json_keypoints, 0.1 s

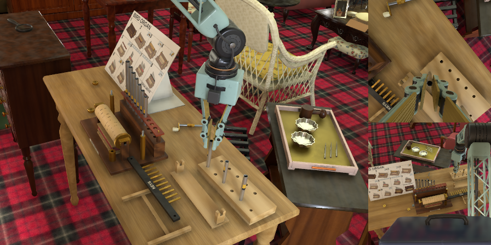R 894 -240 914, 0 0 -100, 66 -75 0, 12. Camera 295 -1013 1648, 44 69 -57, 86 -50 7
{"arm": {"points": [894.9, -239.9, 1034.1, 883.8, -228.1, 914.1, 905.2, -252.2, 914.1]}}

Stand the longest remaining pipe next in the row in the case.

{"arm": {"points": [894.9, -239.5, 1047.6, 885.0, -228.8, 927.6, 904.2, -250.6, 927.6]}}
